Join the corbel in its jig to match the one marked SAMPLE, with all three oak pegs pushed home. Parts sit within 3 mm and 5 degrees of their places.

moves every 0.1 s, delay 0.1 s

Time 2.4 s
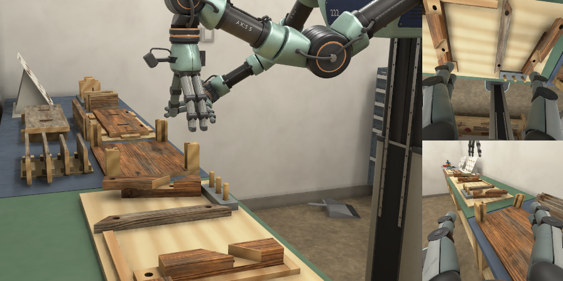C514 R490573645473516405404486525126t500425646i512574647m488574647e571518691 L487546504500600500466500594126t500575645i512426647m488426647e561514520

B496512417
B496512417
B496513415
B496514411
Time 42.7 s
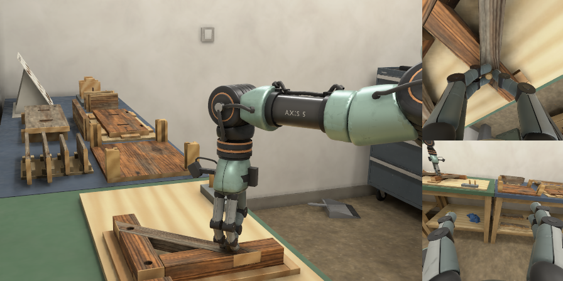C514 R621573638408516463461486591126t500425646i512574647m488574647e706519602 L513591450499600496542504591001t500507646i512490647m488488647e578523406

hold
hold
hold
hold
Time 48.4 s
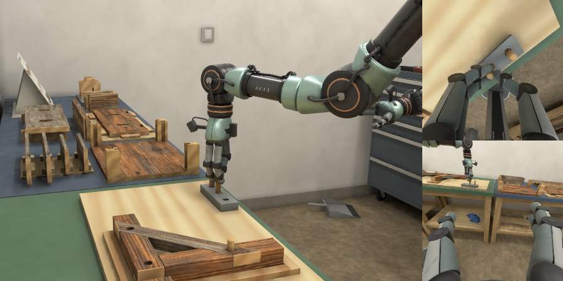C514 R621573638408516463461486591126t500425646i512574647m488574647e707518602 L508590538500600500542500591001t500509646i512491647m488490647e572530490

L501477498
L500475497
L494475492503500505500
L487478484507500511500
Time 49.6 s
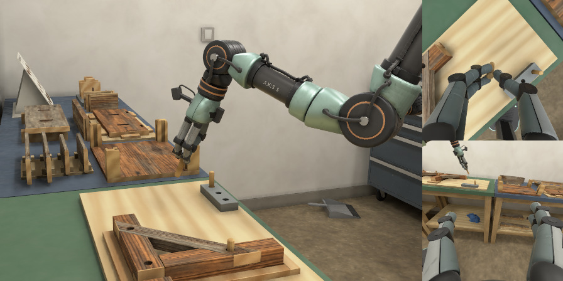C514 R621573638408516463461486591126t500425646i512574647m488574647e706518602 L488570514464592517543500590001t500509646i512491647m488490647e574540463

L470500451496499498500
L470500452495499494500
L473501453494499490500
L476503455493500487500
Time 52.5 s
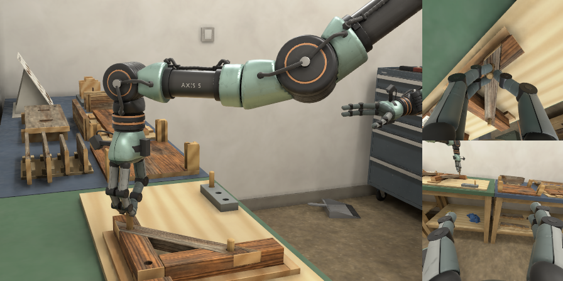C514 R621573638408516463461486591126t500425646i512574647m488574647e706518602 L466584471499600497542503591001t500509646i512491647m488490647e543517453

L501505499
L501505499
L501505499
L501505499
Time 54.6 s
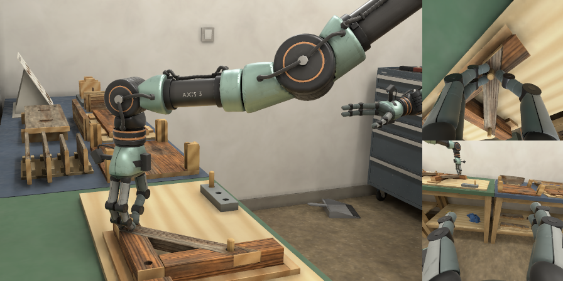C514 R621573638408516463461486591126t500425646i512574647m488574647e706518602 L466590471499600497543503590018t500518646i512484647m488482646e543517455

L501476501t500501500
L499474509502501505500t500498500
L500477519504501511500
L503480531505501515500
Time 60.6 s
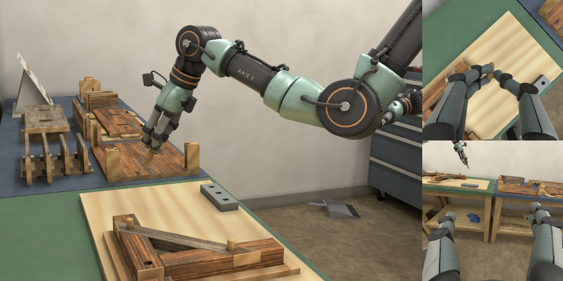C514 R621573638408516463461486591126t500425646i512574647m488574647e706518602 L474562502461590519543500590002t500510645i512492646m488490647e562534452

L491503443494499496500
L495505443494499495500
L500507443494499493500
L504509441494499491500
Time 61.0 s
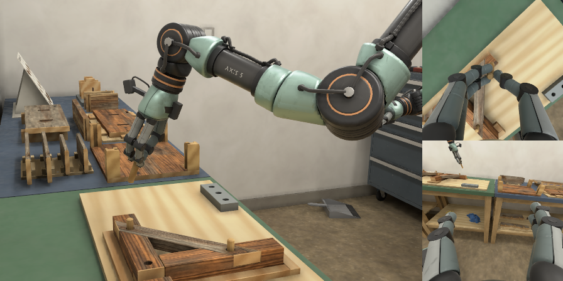C514 R621573638408516463461486591126t500425646i512574647m488574647e706518602 L469563479465593510542506591002t500510645i512492646m488490647e558528436

L508511443495499490500
L510513444495500488500
L512514447496500487500
L514514450497500485500
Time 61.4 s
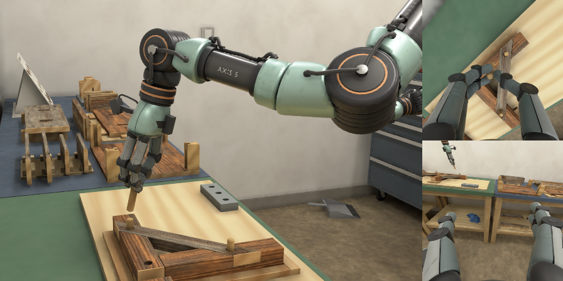C514 R621573638408516463461486591126t500425646i512574647m488574647e706518602 L472568455478598502542507591002t500510645i512492646m488490647e557521421

L514515458499499486500
L512514466500499487500
L508513481
L504511493499500497500
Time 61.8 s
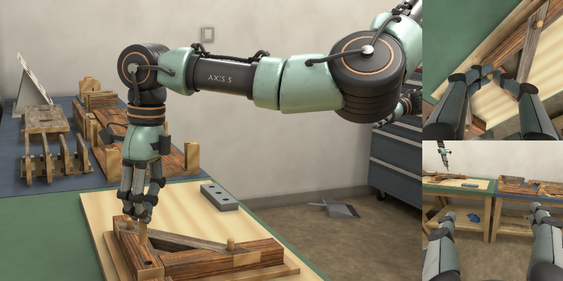C514 R621573638408516463461486591126t500425646i512574647m488574647e706519602 L477575438498600500542501591002t500510645i512492646m488490647e555516416

L502507499
hold
hold
hold
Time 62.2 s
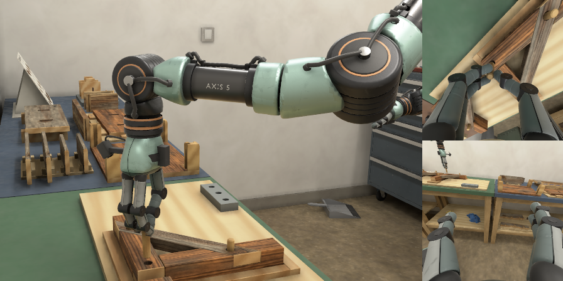C514 R621573638408516463461486591126t500425646i512574647m488574647e706519602 L478578436501600499542500591002t500510645i512492646m488490647e555516417

hold
hold
L501499500
L501499501
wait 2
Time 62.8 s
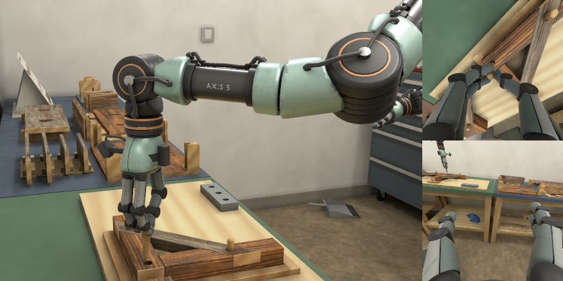C514 R621573638408516463461486591126t500425646i512574647m488574647e706518602 L478578436501600499542500591002t500510645i512492646m488490647e555517417

hold
L501500499
L502503499
L503505499
L502505499
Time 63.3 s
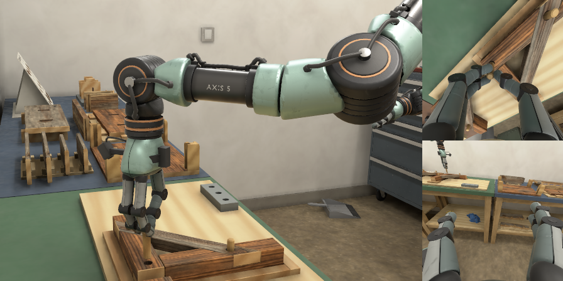C514 R621573638408516463461486591126t500425646i512574647m488574647e706518602 L478579436501600499542500591002t500510645i512492646m488490647e555517417

L501505499
L501505499
L501505500
L501505500
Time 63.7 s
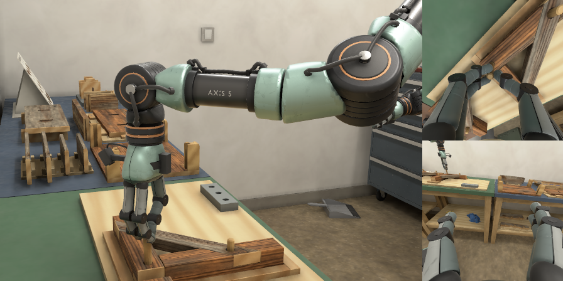C514 R621573638408516463461486591126t500425646i512574647m488574647e706518602 L479581436501600499542500591002t500510645i512492646m488490647e556517418

L501505500
L501505500
L501505500
L501505500
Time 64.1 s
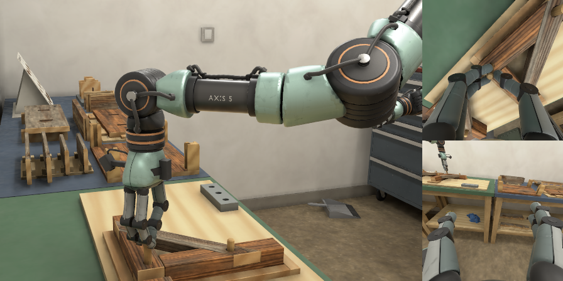C514 R621573638408516463461486591126t500425646i512574647m488574647e706518602 L479584436501600499542500591002t500510645i512492646m488490647e556519419

L501505500
L501505500
L501505500
L501505500
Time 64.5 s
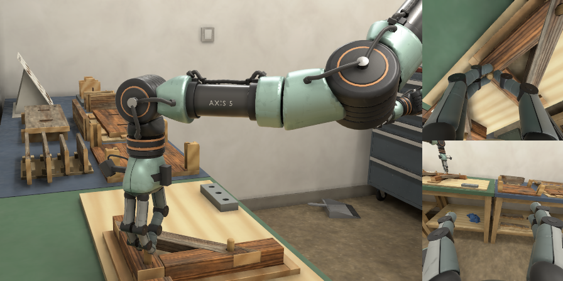C514 R621573638408516463461486591126t500425646i512574647m488574647e706518602 L479586436501600499542500591002t500510645i512492646m488490647e556519420

L501505500
L500505500
L501505499
L501505499
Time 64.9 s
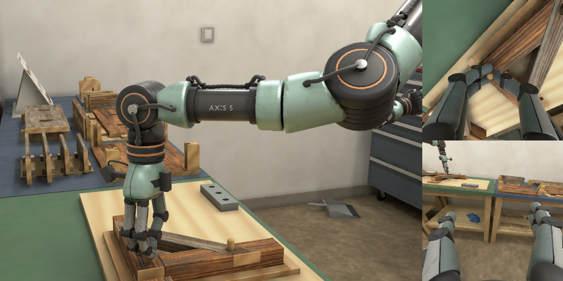C514 R621573638408516463461486591126t500425646i512574647m488574647e706518602 L478589437501600499542500591002t500510645i512492646m488490647e556520421

L501505500
L501505500
hold
hold
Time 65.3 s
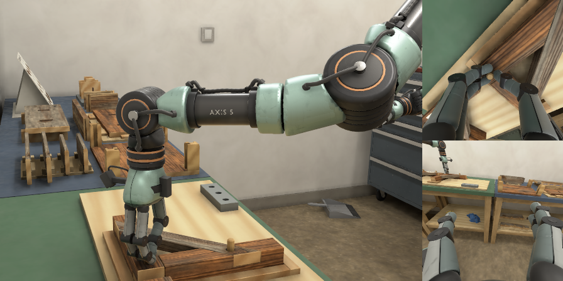C514 R621573638408516463461486591126t500425646i512574647m488574647e706518602 L479591437500600499542500591001t500509645i512492646m488490646e556521422

hold
Lm500504499
L500501499501501500500t500498499i500501500m500502499
L500501499501502500500t500501500i500499500m500499500
Lt500502500i500498500m500498500
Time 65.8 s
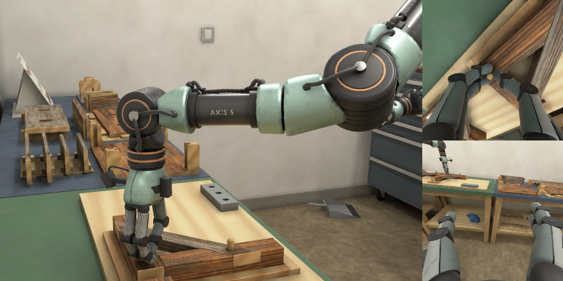C514 R621573638408516463461486591126t500425646i512574647m488574647e706519602 L479591437500600500542500591001t500509645i512492646m488490646e556521422

L501500500t500503500i500497500m500497500
Lt500504500i500496500m500496500
L501499500t500510500i500490500m500491500
L501496499t500511500i500488500m500490500
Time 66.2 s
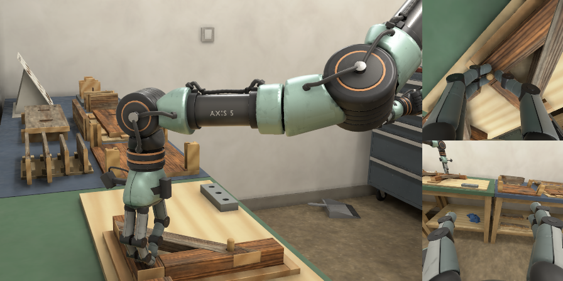C514 R621573638408516463461486591126t500425646i512574647m488574647e706519602 L479591437501600500543500590007t500512645i512489646m488487646e556521422

L501491499i500492500m500491500
L501483499t500503500i500497500m500498500
L501476501500499501500t500499500
L504473510500497504500
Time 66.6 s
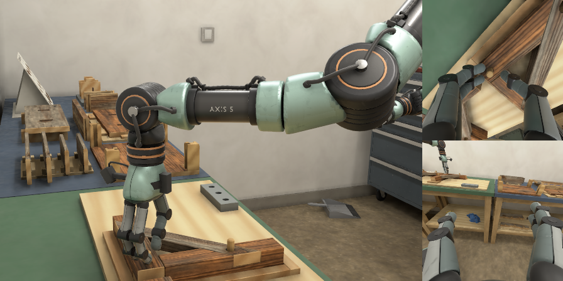C514 R621573638408516463461486591126t500425646i512574647m488574647e706519602 L479588437500600500544500590027t500522645i512479646m488478646e556520421

L508474521501495508500
L513476532502493512500
L517477538503492514500
L521478543504491516500
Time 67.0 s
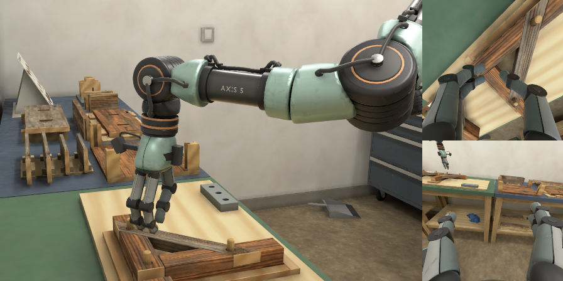C514 R621573638408516463461486591126t500425646i512574647m488574647e706518602 L481577444490600501537503593024t500521645i512479646m488480646e560519413

L522480543505491516500
L523482541507492517500
L523484537507492517500
L521487529507493514500
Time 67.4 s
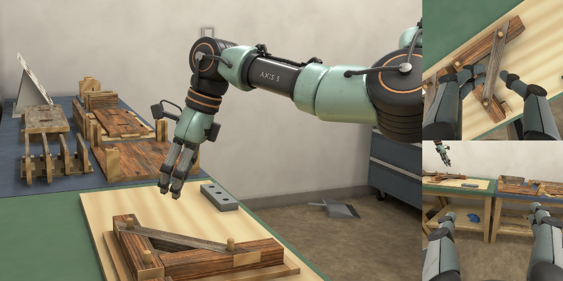C514 R621573638408516463461486591126t500425646i512574647m488574647e706519602 L489569462467594504525504597024t500521645i512479646m488480646e569521409

L517490522507494512500
L510494513
L504498504502499503500
hold
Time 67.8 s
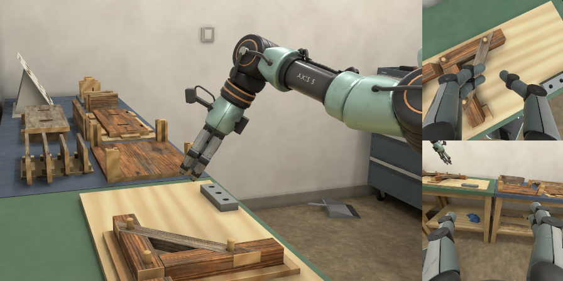C514 R621573638408516463461486591126t500425646i512574647m488574647e706519602 L496565472451587508516500599024t500521645i512479646m488480646e578527410

L500500498500500500500
hold
hold
hold
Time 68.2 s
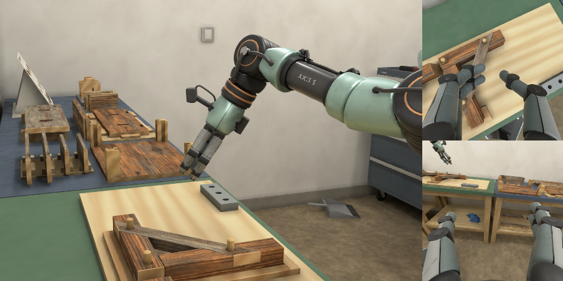C514 R621573638408516463461486591126t500425646i512574647m488574647e706519602 L496565472450586509516499599024t500521645i512479646m488480646e578527410

hold
L501499499t500510500i500491500m500491500
L500498499t500518500i500482500m500482500
L500497499t500525500i500476500m500475500
Lt500527500i500473500m500473500
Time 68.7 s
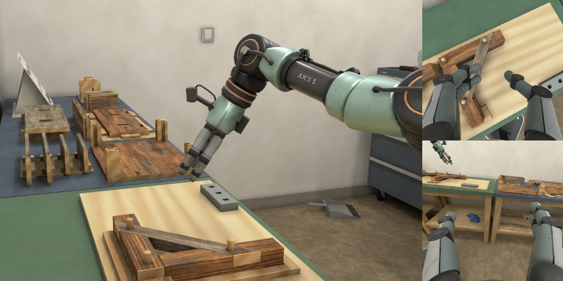C514 R621573638408516463461486591126t500425646i512574647m488574647e706519602 L495564472450586509516499599047t500533645i512468646m488468647e578527409

L501498499t500522500i500478500m500478500
Li500486500
hold
hold
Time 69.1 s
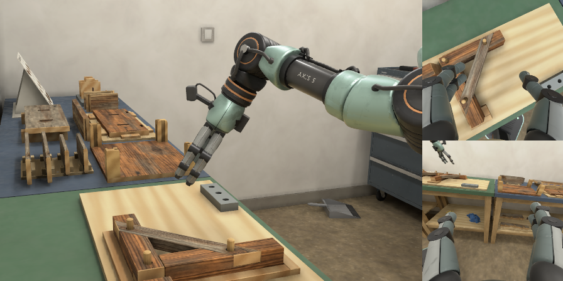C514 R621573638408516463461486591126t500425646i512574647m488574647e706519602 L496564472450586509516499599097t500558645i512444647m488444647e578526409

hold
Lm500499500
hold
hold
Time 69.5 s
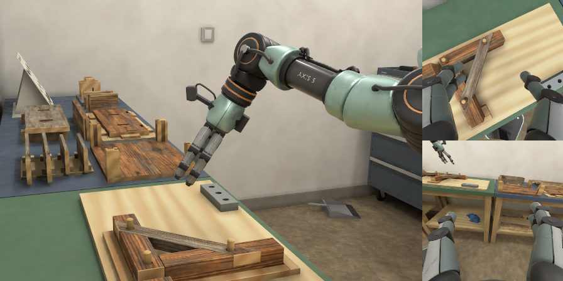C514 R621573638408516463461486591126t500425646i512574647m488574647e706519602 L496564472450586509516499599099t500559645i512443647m488442647e578526409

hold
hold
hold
hold
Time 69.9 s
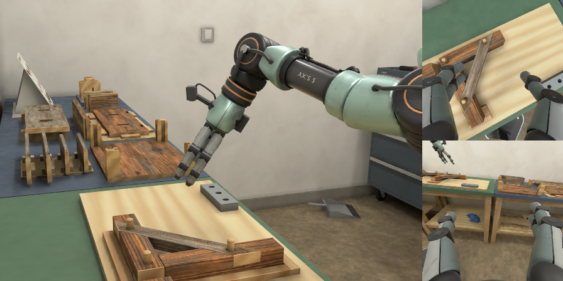C514 R621573638408516463461486591126t500425646i512574647m488574647e706519602 L496564472450586509516499599099t500559645i512443647m488442647e578526409

done
